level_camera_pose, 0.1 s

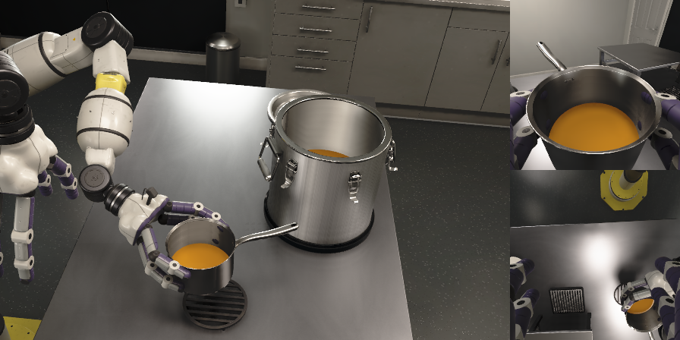R -398 836 802, 0 100 0, 11 0 99, 202, tips 29 -117 235, 29 116 235, -29 116 235, -29 -116 235. L -86 1110 988, 85 31 -44, -46 0 -89, 161, tips 29 92 235, 29 -95 235, -29 -94 234, -29 92 234. Camera 1294, 3 64 77, 100 -5 0
R401709451500600500511500599202t500500500i500500500m500500500r500500500 L479778497585531456454500411161t500500500i500500500m500500500r500500500

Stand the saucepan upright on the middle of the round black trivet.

R400709451500600500511500599202 L484788495585531456454500411146t500475501i500537501m500541501r500460500
